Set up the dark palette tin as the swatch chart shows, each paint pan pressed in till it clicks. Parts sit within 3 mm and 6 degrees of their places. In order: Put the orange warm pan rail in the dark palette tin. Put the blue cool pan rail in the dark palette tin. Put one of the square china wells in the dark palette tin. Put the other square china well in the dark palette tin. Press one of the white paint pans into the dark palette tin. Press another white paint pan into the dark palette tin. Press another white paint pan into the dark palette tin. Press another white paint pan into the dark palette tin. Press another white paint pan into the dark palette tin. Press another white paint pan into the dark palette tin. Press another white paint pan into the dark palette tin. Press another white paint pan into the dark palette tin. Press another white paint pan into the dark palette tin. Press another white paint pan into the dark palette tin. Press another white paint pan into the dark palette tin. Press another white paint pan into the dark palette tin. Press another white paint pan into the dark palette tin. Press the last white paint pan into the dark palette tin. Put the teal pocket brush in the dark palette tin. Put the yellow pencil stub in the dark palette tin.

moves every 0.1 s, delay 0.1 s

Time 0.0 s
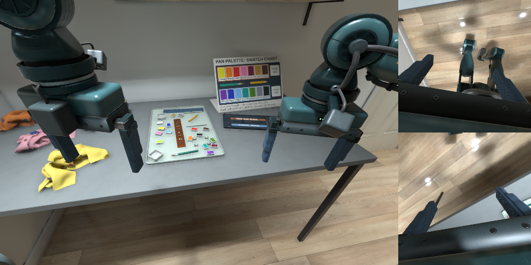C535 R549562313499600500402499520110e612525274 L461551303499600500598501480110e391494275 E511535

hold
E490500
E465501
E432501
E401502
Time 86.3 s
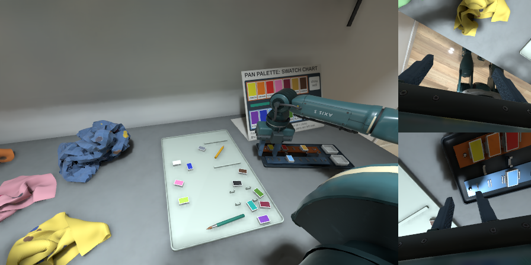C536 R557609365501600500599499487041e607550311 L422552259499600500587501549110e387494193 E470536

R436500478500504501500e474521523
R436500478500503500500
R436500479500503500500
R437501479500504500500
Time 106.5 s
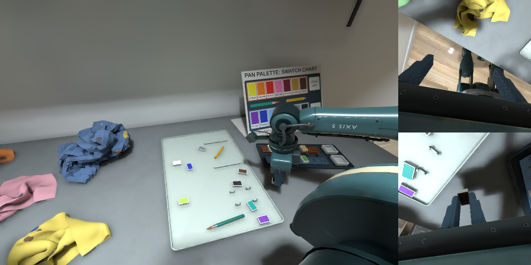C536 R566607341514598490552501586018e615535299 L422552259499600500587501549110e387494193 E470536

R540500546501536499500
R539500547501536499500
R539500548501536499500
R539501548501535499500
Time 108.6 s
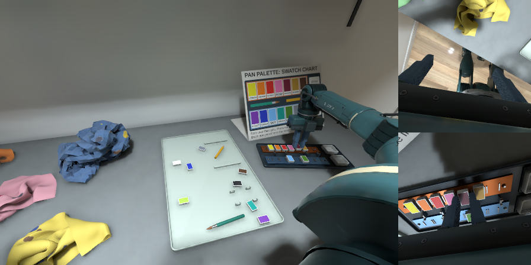C536 R601614382499599483600500496018e601554316 L422552259499600500587501549110e387494193 E470536

R500500500
hold
hold
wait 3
R500500500500500500510
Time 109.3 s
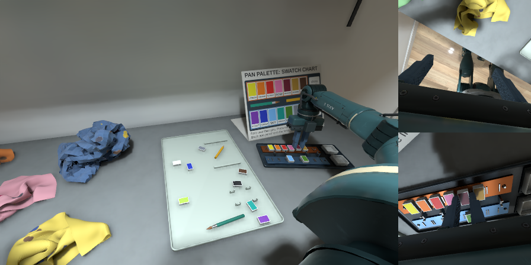C536 R601614382499599483600500496018e601554316 L422552259499600500587501549110e387494193 E470536

R500500500500500500504
hold
hold
R500499500
R500496500
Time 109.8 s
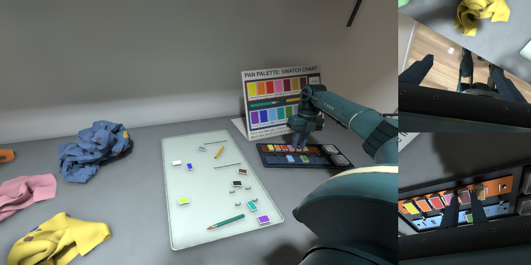C536 R601614382499598483600500496022e601554316 L422552259499600500587501549110e387494193 E470536

R500494498
R500496495
R500499493
hold
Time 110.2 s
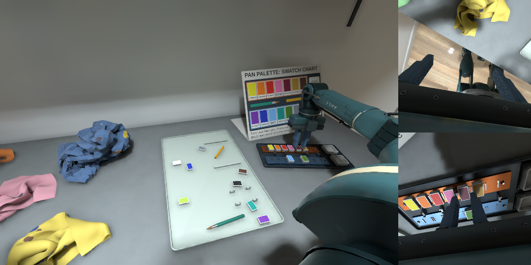C536 R601612380499599483600500496022e603553314 L422552259499600500587501549110e387494193 E470536

hold
R500500500
R500500500500500500478
hold
hold
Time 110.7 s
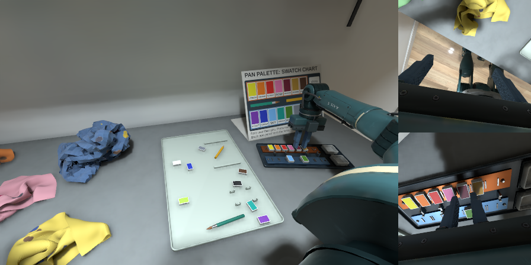C536 R601612380499599483600500496015e603553314 L422552259499600500587501549110e387494193 E470536

hold
hold
hold
hold
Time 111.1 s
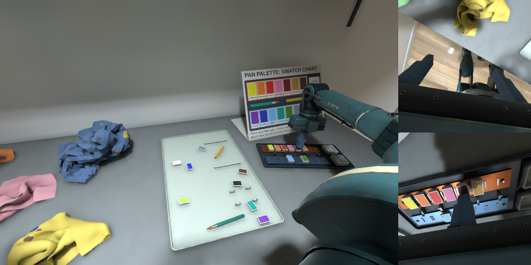C536 R601612380499599483600500496000e603553314 L422552259499600500587501549110e387494193 E470536

hold
R500501500
R500503500
R500505499
R500506500
R500505500
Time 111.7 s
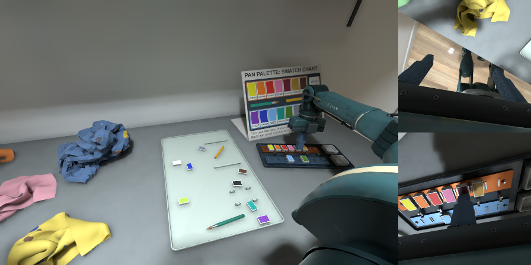C536 R601613380499599483600500496000e603553314 L422552259499600500587501549110e387494193 E470536

R500507500
R500509500
R500511500
R500501501
